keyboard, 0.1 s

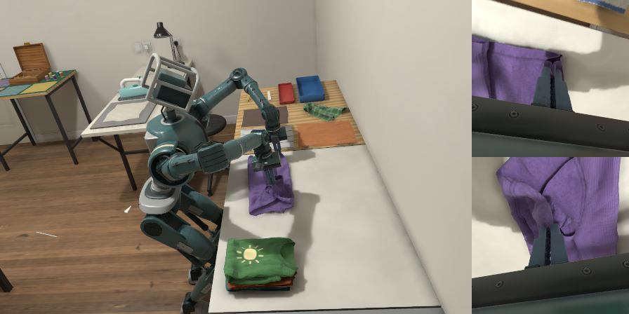R 24 873 1232, 15 99 0, -99 15 6, 4. L 75 914 1516, 10 99 -1, 99 -10 -5, 3. Base. Camera 950, -7 51 86, 99 14 0

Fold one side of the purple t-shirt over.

R> a5 f7 s1 z2 L> a2 f2 z2
